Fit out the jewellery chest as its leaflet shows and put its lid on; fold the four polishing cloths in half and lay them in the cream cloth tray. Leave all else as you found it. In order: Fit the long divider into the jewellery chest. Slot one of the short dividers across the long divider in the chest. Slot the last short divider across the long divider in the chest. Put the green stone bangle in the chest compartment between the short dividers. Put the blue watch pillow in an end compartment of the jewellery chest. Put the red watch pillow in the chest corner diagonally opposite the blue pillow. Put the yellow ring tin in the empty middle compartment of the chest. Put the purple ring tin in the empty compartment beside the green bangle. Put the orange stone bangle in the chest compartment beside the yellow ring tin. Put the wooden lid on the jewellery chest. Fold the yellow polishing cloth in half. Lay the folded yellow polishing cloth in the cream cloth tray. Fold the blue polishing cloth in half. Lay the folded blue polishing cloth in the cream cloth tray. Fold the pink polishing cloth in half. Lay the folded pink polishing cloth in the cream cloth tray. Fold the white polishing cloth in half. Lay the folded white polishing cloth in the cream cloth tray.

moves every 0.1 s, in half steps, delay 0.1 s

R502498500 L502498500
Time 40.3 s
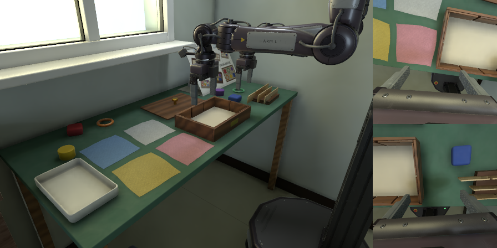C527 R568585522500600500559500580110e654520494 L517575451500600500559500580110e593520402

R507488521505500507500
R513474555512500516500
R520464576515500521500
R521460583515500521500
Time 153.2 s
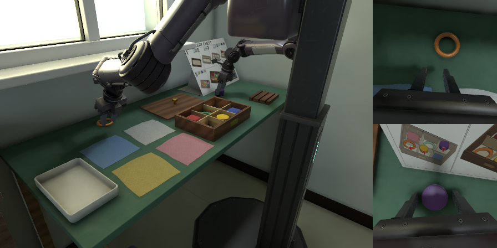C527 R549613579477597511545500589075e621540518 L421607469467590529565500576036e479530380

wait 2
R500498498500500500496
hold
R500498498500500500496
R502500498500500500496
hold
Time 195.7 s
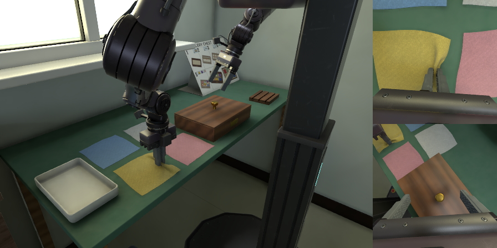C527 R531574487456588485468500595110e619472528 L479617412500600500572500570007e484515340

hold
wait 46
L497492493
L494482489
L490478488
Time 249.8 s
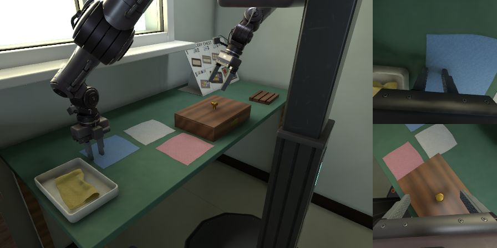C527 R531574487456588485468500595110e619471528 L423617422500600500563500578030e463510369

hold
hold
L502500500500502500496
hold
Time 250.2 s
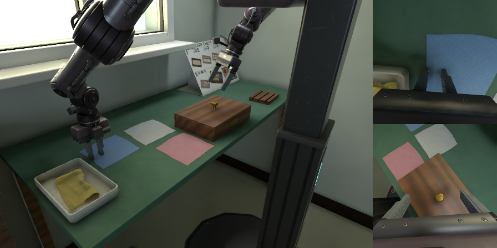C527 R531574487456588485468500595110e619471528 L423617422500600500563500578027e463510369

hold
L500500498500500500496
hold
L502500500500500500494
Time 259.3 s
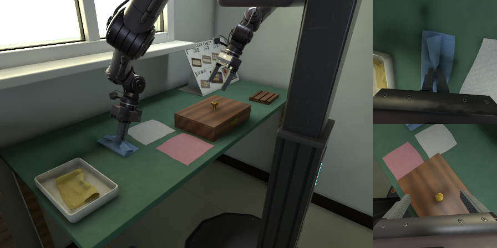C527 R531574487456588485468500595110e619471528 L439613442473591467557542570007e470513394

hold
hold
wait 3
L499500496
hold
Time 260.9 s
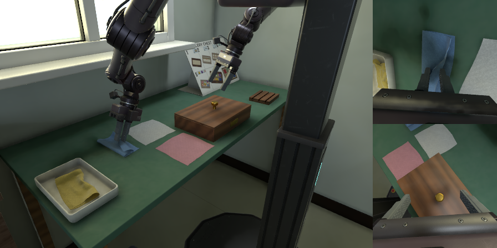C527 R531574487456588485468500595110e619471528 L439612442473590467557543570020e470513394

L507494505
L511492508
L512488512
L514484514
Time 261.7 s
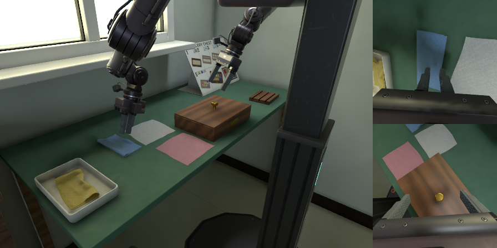C527 R531574487456588485468500595110e619471528 L444607447478594473559535573020e471514393

L502476498514500486500
L500488500
hold
hold
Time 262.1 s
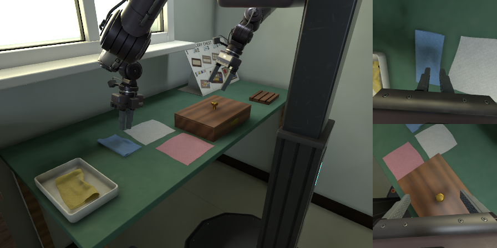C527 R531574487456588485468500595110e619471528 L444603448485597481562524575020e468514387

L501496492504486499503
L504492487509472497504
L505492483509466495500
L507492485509466495506
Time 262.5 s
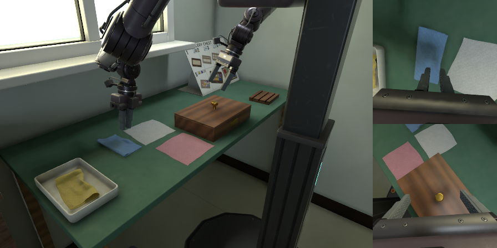C527 R531574487456588485468500595110e619471528 L444602446489598483551520584020e469515386

L507494485509466495500
L506492487511468498500
L506492487511468498500
L507494485509466495503
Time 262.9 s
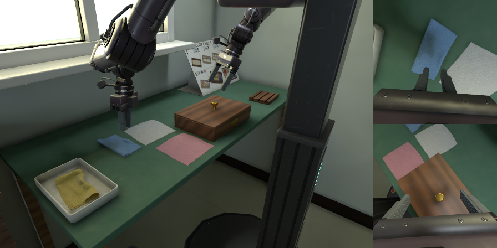C527 R531574487456588485468500595110e619471528 L445601444495599488529513595026e472517381

L505496485507466497500
L504498487506466501500
L507500485506466501500
L507500485504466501503
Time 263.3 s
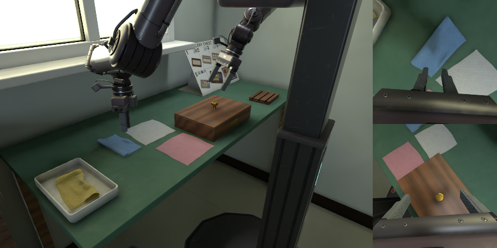C527 R531574487456588485468500595110e619471528 L447600441499600493503507600029e475520376

L505502485504466503500
L507502485504466503500
L505502485504466501500e513506480
L506500487506466501500
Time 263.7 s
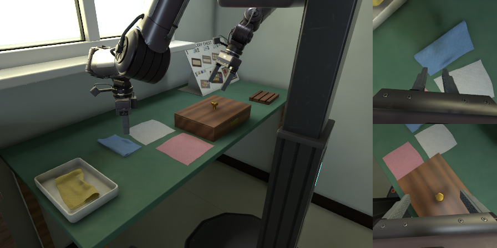C527 R531574487456588485468500595110e619471528 L448600438499600495477504597032e479522372

L505500485506466503500
L507502485504466503504e537514486
L507502485504466501500e548518490
L507502485504466501505e548516490
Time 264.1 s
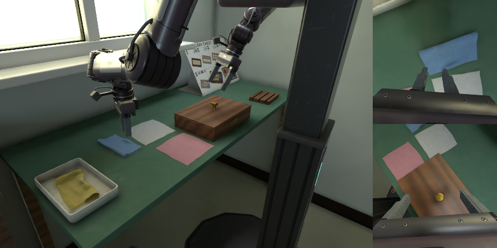C527 R531574487456588485468500595110e619471528 L449601435499600499452501588032e485524367

L505502485504466503500e545512487
L504502487506466503506e543510487
L504502487506466503500e543510487
L505500485504468503500e538506490
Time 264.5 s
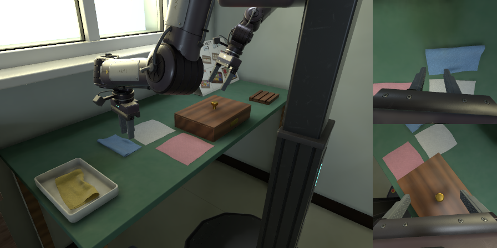C527 R531574487456588485468500595110e619471528 L450602432498600502431497572039e495527365

L504500488502480500500e521502493
Le504500499
hold
hold
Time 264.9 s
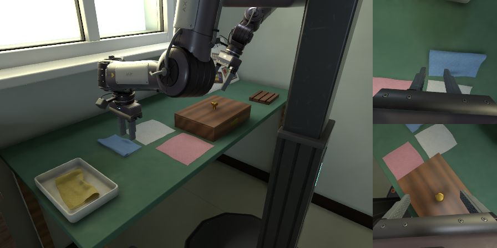C527 R531574487456588485468500595110e619471528 L450602431497600503422496563039e501528363

L504526503500502500497
L506550503
L502550498
L500538498
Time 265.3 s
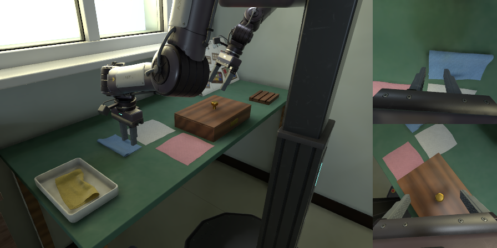C527 R531574487456588485468500595110e619471528 L451609431497600502423497564039e498527362

L502528498
L502522498
L500516498
L500510498
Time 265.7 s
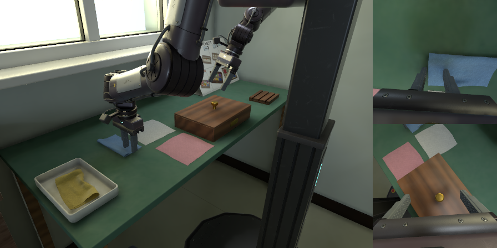C527 R531574487456588485468500595110e619471528 L451615431497600502423496564036e495527362

L500506498
L500506500
L500504498
L502502498
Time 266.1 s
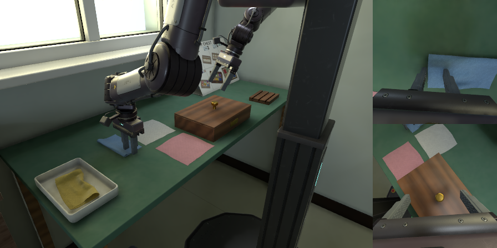C527 R531574487456588485468500595110e619471528 L451617431497600502423496564035e495526362

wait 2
L500502498
L498502500500500500497
hold
L498502502502500500493
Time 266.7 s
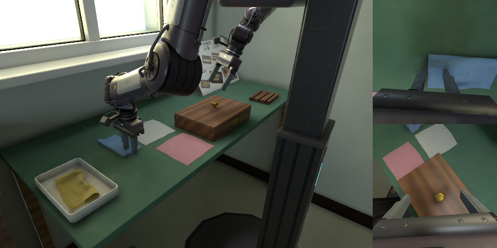C527 R531574487456588485468500595110e619471528 L450617432497600502423496564035e495526363

L498502502
L495502503500498500489
L496502501
L496502501500500500496
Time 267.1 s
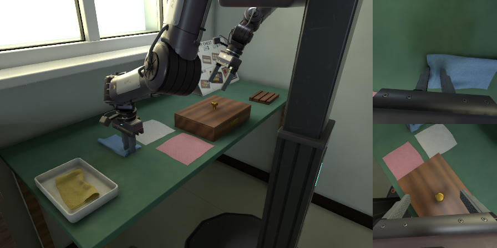C527 R531574487456588485468500595110e619472528 L450617432497600502423496563024e494527363

L496502501
L498502500500500500497
L496502501
L496502501500500500492
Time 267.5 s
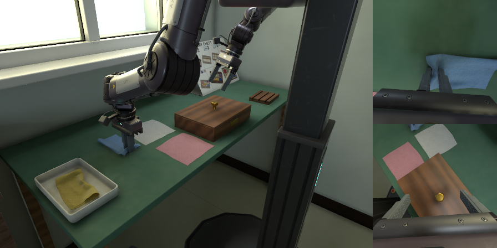C527 R531574487456588485468500595110e619472528 L449617433497600503423496563016e494527364

L496502501500500500492
L498502500
L498502500
hold
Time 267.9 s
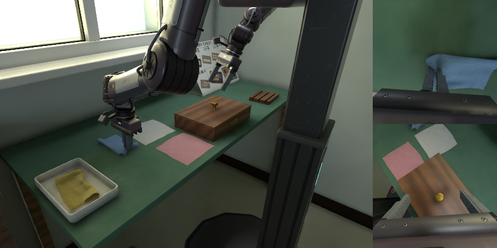C527 R531574487456588485468500595110e619471528 L448617433497600502423496563006e493527365

L496502501
hold
hold
hold
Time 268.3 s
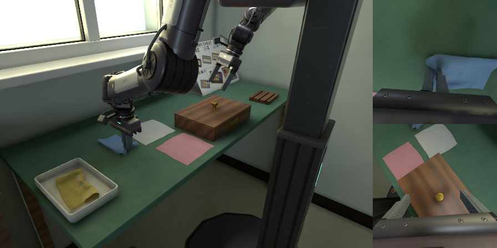C527 R531574487456588485468500595110e619471528 L448617434497600502423496563006e493527366

L498496500502500502500
L498486502504500503500
L493468503505500505500
L489452504505500507495e501498484
L487444504505500507500
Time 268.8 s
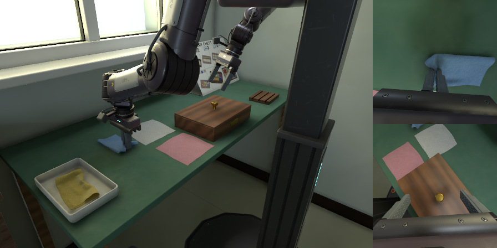C527 R531574487456588485468500595110e619471528 L447614435495600504423493563005e494527364

L485446506505500507500
L485448506507500507500
L483446505507500507500
L481446503507500507500
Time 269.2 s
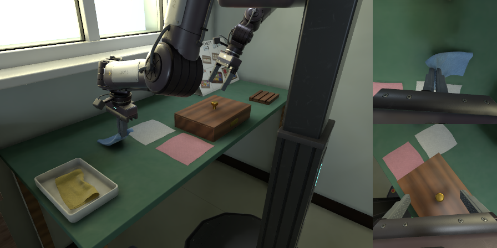C527 R531574487456588485468500595110e619471528 L444602436489599509423486563004e495527361

L479448503507502507500
L478448500507502509500
L476448498507502509500
L476450496507502509500
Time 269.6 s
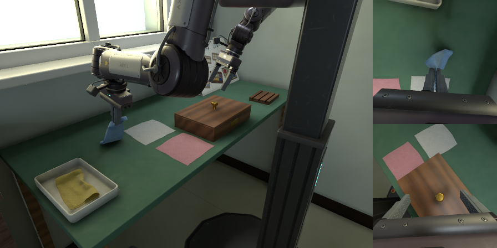C527 R531574487456588485468500595110e619471528 L439590437483598514425478562004e498527360

L474454496507500507500e513504508
L471458491507500507500
L470464485505502507500
L467474476
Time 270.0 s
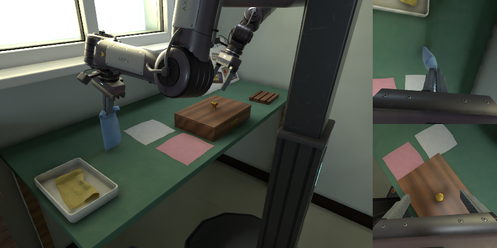C527 R531574487456588485468500595110e619471528 L433580436478596519427471562004e500527361

L464482470
L463488466
L462490461
L460492459
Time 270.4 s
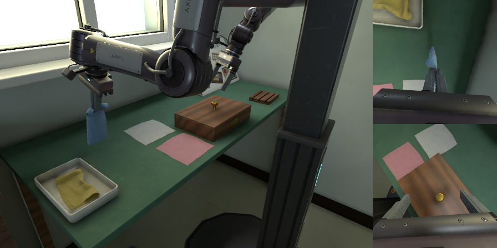C527 R531574487456588485468500595110e619471528 L425576430477595520428469562004e500528364

L460492459e477496504
L460492461e474494500
L460494461e472494497
L460498461
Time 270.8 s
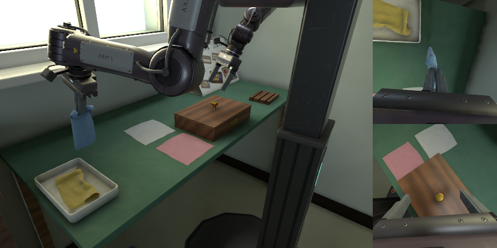C527 R531574487456588485468500595110e619471528 L416574422477595520428469562004e496527366

L460498461
L460500461
L460502463
L460504463
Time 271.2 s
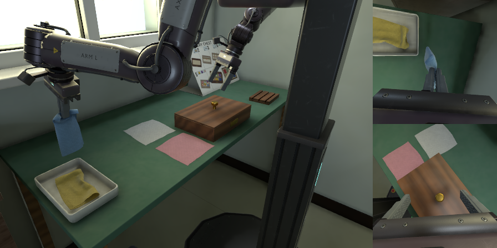C527 R531574487456588485468500595110e619471528 L407574414477595520428469562004e490526364

L460504461
L460502463
L463504466
L477508478
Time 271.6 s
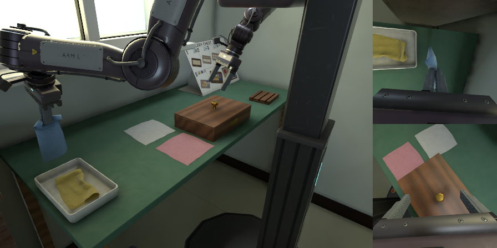C527 R531574487456588485468500595110e619471528 L398575406477595520428469562004e484523362

L493510491
L502512500
L502512500
hold
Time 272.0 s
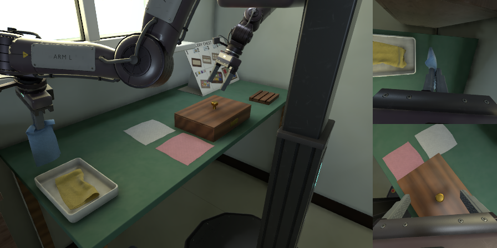C527 R531574487456588485468500595110e619471528 L395578403477595520428469562004e483522360

hold
L502500500
hold
L502498498
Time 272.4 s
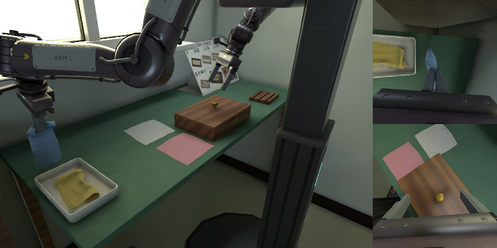C527 R531574487456588485468500595110e619471528 L395579403477595520428469562004e483522360

hold
hold
hold
hold
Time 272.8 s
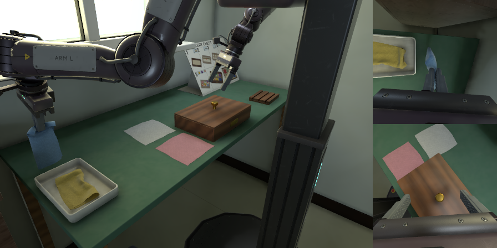C527 R531574487456588485468500595110e619471528 L395579403477595520428469562004e483522360

hold
hold
hold
L507512497
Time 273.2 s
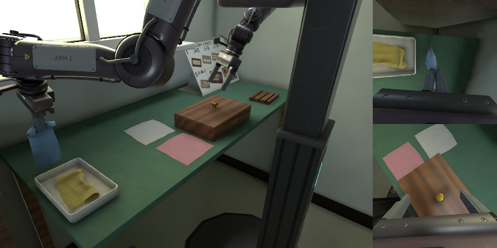C527 R531574487456588485468500595110e619471528 L395579403477595520428469562004e483522360

L511524492
L516528487
L519526483
L521522483
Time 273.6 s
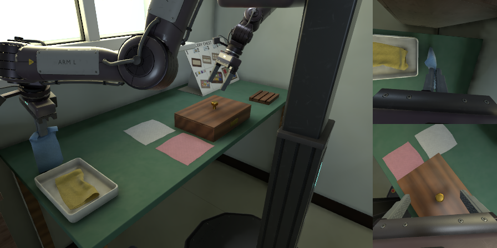C527 R531574487456588485468500595110e619471528 L397583402477595520428469562004e485522358

L521520481
L521520481
L523520482e518498479
L523518482
